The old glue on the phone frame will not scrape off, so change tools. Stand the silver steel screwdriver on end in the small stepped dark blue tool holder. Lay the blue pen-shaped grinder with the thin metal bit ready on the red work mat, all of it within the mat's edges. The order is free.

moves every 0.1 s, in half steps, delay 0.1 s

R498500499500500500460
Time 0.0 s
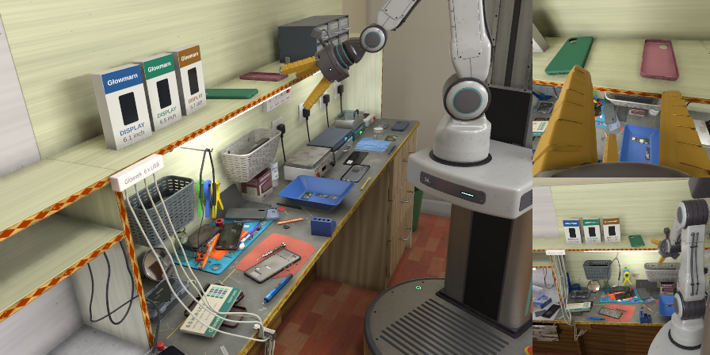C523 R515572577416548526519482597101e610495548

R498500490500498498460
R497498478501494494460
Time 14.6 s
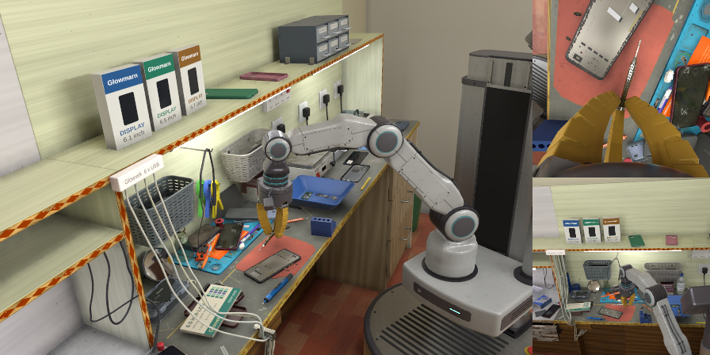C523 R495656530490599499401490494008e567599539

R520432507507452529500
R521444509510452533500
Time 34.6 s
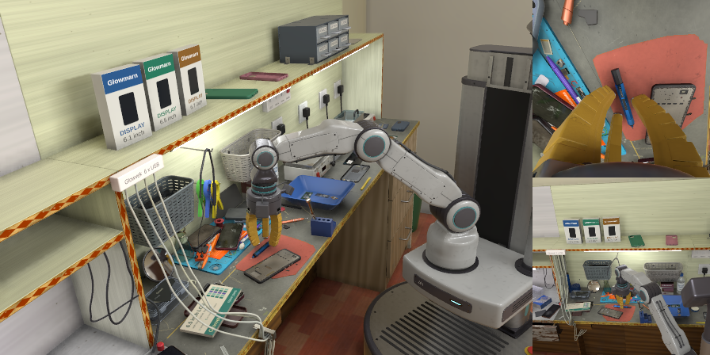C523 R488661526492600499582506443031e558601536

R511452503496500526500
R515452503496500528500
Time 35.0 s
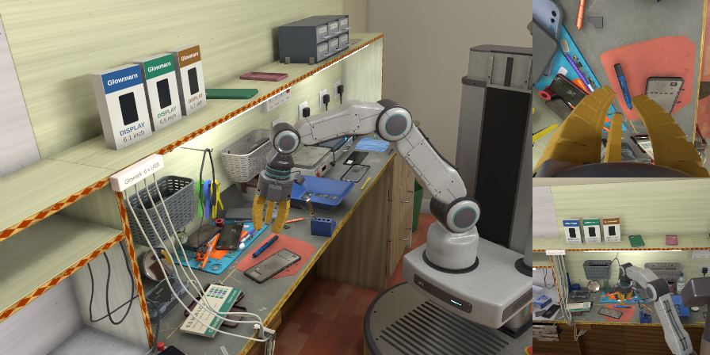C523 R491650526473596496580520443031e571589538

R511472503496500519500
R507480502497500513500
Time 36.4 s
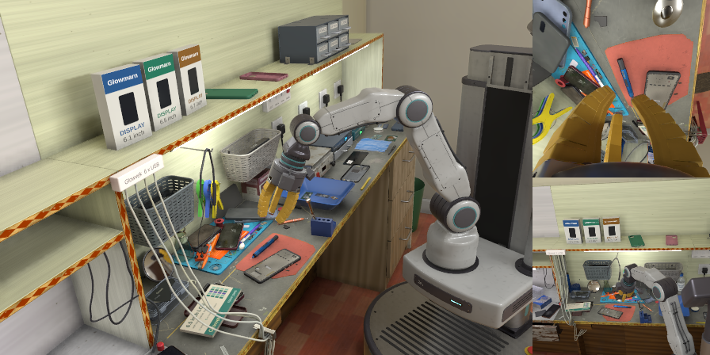C523 R493644527459591494576530442031e583582540

done
